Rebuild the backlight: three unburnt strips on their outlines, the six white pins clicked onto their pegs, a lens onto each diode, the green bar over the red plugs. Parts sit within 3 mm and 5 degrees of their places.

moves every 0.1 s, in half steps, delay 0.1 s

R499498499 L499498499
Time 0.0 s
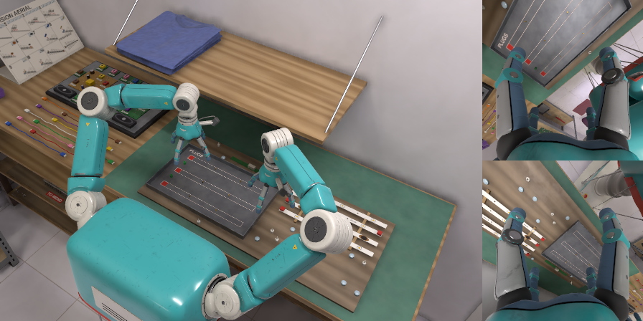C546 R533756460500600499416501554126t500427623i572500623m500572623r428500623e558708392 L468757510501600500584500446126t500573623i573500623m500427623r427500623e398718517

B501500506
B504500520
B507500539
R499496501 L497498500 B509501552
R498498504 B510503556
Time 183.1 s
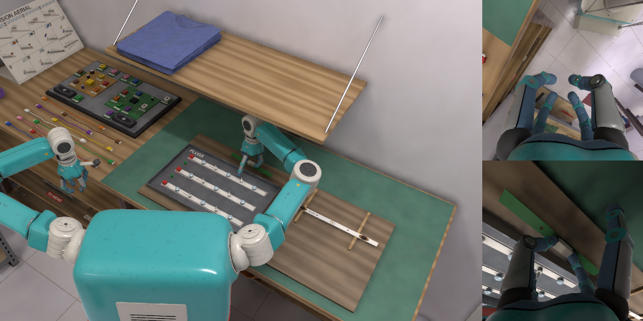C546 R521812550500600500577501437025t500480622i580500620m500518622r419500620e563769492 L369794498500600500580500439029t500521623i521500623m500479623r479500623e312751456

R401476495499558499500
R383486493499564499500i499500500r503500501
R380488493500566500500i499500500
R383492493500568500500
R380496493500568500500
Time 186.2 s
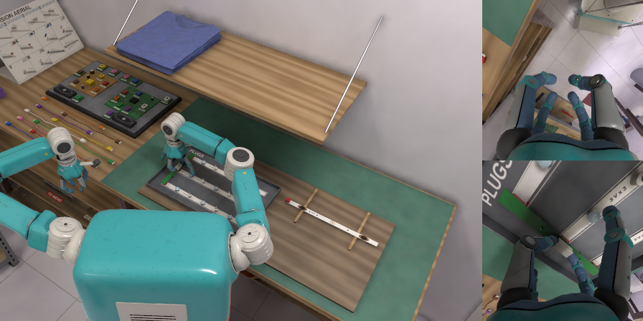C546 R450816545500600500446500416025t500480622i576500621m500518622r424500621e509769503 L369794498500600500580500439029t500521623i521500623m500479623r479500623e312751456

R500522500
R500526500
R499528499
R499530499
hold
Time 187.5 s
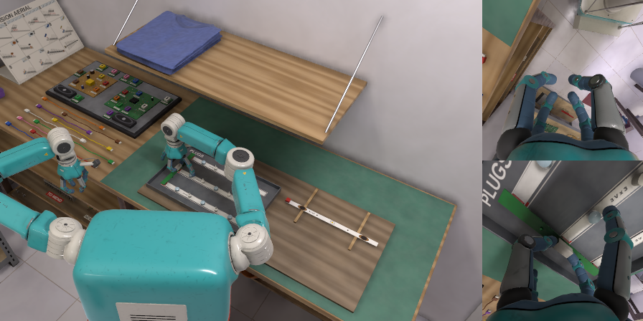C546 R450816545500600500446500416027t500479621i576500621m500519621r424500621e509770503 L369794498500600500579500439029t500521623i521500623m500479623r479500623e312751456

R503470497t500496500m500503500
R522466485t500498500i501500499m500503500r499500499
R547472471t500498501i510500495m500505501r490500495
R580482454t500498502i512500493m500505502r486500492
R603490438t500497502i515500491
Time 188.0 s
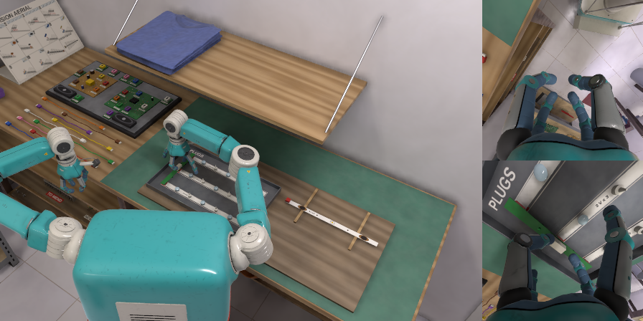C546 R457810541500600500446500416037t500474622i581500619m500525622r419500619e522767504 L369794498500600500579500439029t500521623i521500623m500479623r479500623e312751456

R616492431t500498501i511500492m500503501r489500492e639498481
R618492429i508500494r492500494e635490468
R618494429i504500497
R618494429
R618494429r499500499
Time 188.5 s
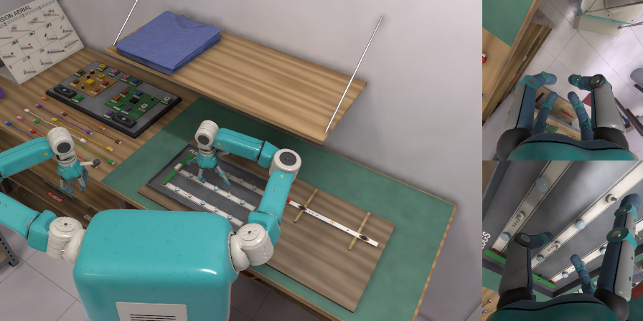C546 R488809523500600501446500416043t500472623i594500610m500528623r405500609e558767495 L369794498500600500580500439029t500521623i521500623m500479623r479500623e312751456

R616494428
R616494431i501500499
R616492431
R616492431r498500498
R612494432
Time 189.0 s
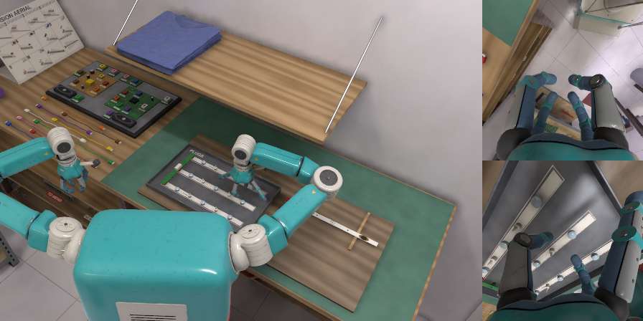C546 R519808504500600500446500416043t500472623i596500609m500528623r405500610e586763469 L369794498500600500579500439029t500521623i521500623m500479623r479500623e312751456

R589494446
R562494463
R539496480
R522498488
R510498493
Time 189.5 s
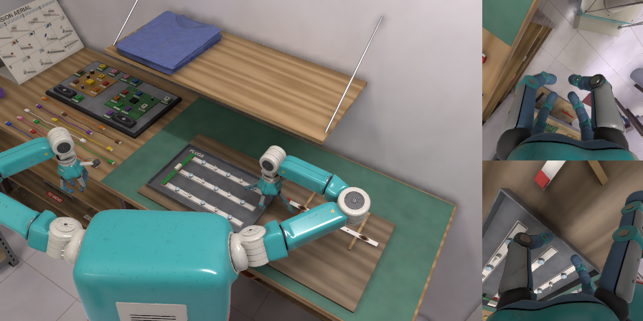C546 R537807494500600500446500416043t500472623i596500609m500528623r405500610e594757448 L369794498500600500580500439029t500521623i521500623m500479623r479500623e312751456

hold
hold
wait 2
R510498496
R521496491
R536496485
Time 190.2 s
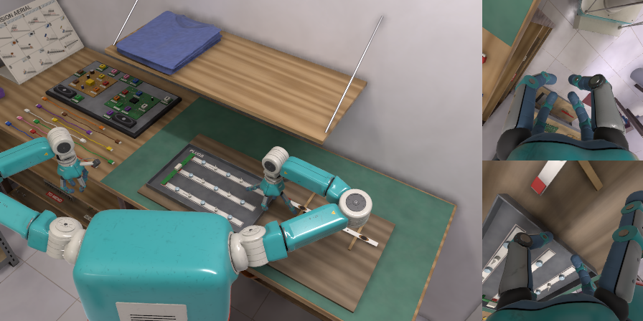C546 R539807493500600500446500416043t500472623i596500609m500528623r405500610e595755445 L369794498500600500579500439029t500521623i521500623m500479623r479500623e312751456

R547494483501500499500
R561490478
R571482474
R573472472
R564462475
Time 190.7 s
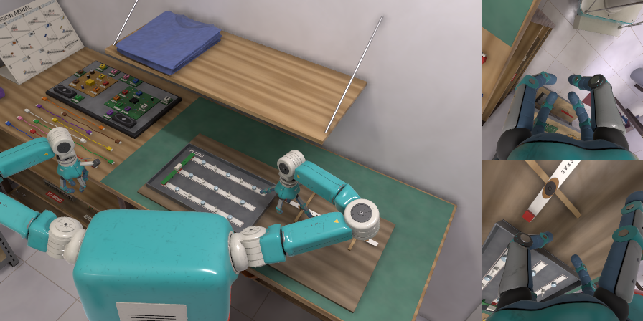C546 R555804488500600500446500416043t500472623i596500609m500528623r405500610e595745425 L369794498500600500579500439029t500521623i521500623m500479623r479500623e312751456

R544458483
R526460489
R511470495
R504480499
R501488499
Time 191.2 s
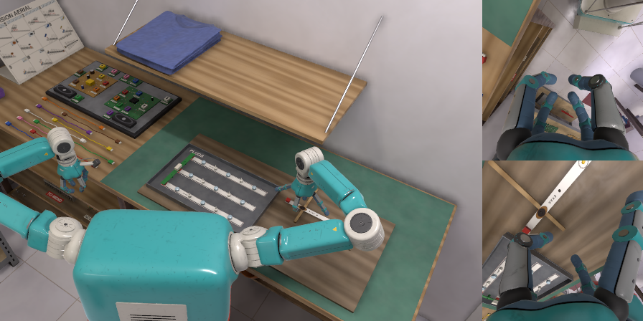C546 R563796484500600500446500416043t500472623i596500609m500528623r405500610e592741418 L369794498500600500579500439029t500521623i521500623m500479623r479500623e312751456

hold
hold
hold
hold
hold
